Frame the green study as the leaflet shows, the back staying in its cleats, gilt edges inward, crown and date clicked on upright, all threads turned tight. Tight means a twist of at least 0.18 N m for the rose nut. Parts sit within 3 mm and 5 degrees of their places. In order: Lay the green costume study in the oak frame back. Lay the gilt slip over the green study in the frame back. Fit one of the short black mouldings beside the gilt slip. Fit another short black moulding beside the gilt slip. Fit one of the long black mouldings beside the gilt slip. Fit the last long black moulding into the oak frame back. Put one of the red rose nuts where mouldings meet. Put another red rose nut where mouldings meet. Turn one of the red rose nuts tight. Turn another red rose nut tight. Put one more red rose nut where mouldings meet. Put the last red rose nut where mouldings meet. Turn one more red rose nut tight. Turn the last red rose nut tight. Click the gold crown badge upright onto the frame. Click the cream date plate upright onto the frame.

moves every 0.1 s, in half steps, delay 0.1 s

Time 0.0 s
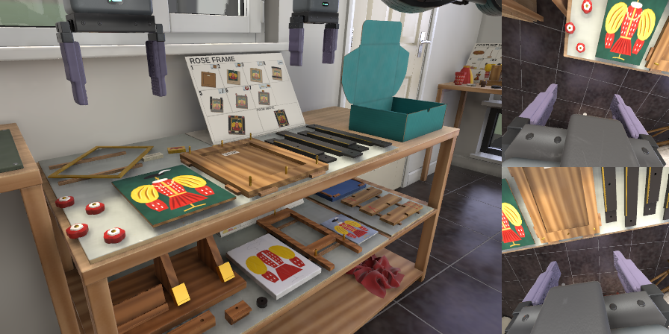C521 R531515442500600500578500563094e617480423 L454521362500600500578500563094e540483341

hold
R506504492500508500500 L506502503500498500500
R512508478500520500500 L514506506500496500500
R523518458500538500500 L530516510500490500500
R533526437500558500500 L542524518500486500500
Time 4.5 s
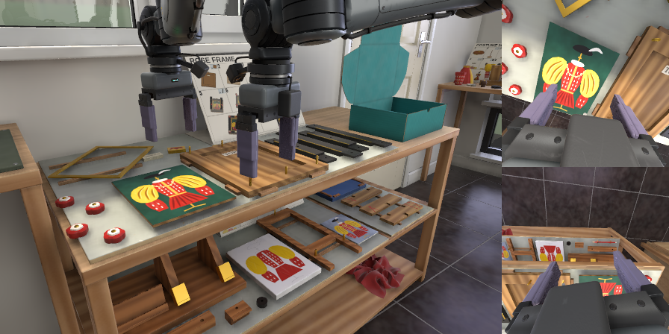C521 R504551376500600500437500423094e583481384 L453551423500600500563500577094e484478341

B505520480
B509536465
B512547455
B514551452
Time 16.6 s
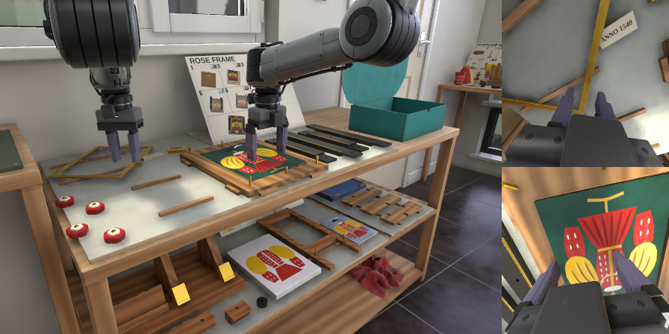C521 R507576461500600500422500437094e547500390 L417574443500600500600500496038e449498361

R506500503e509502504
R503500505
R502500502
hold
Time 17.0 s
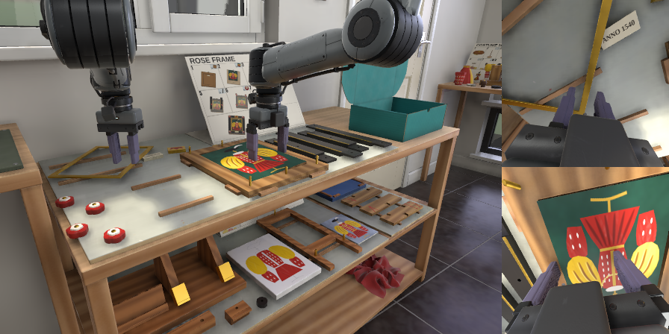C521 R507576462500600500422500437094e548500390 L417574443500600500600500497035e449498361

hold
hold
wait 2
R500490500
R500480500500498498500
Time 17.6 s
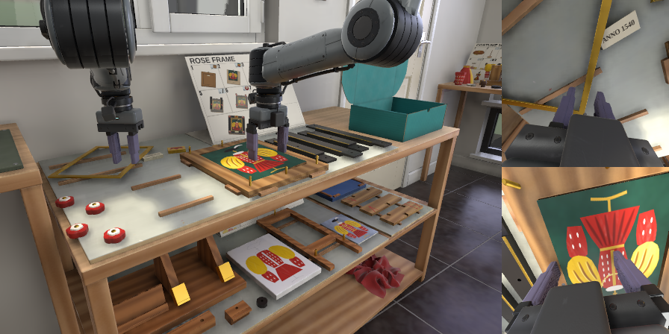C521 R507575462500600500422500437094e549500390 L417574443500600500600500497035e448498361

R497474504500488498500
R492472509500474500500
R485480516500452500500
R478490520500430500500
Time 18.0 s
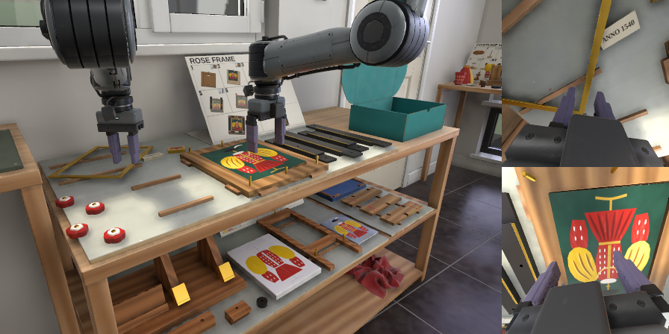C521 R506570464500600500437501422094e553501394 L417574443500600500600500497035e449498361

R473496524498418500500
R473500525500416500500
R473500525500416502500
R473500525500416502500
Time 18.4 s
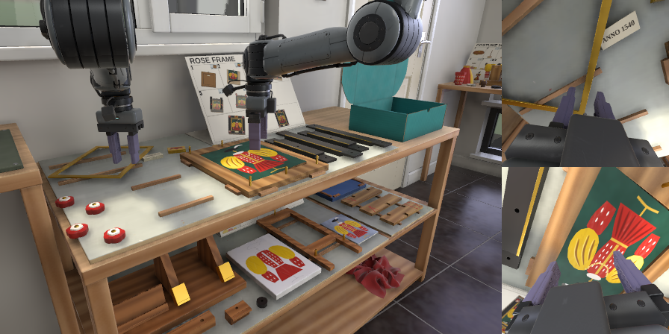C521 R500570469500600500496500400094e552500399 L417574443500600500600500497035e448498361

R473500525500416500500
R473500525500414500500
R473500525500414500500
R473498525500416502500
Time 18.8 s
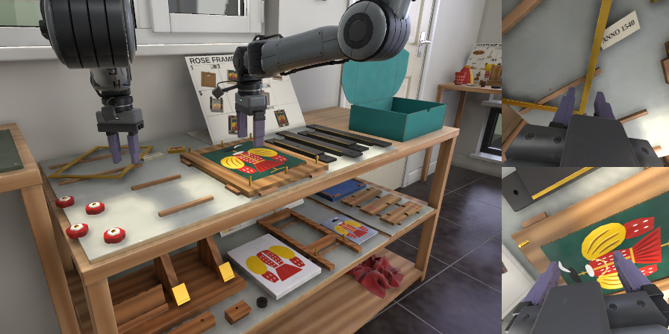C521 R494570475501600500559500419094e549499406 L417574443500600500600500497035e448498361

R473498525500416502500
R473500525500416500500
R473500525500416500500
R473500525500416500500
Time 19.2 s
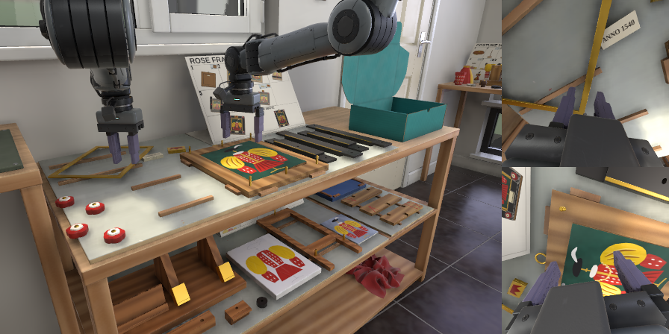C521 R487570481500600500596500472094e546496414 L417574443500600500600500497035e448498361

R473500525500416500500e486478554
R475500526500416500500
R475500526498416500500
R474502522498422500500
